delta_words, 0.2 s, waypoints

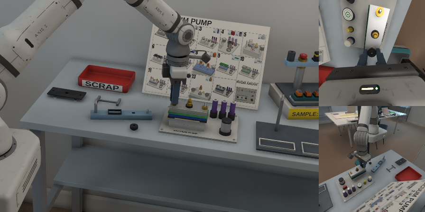R 104 759 1515, 1 100 0, 10 0 -99, 26. Base. Camera 863, 3 46 89, 100 -7 0

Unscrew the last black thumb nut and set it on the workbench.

R up 1 cw 2 open 14
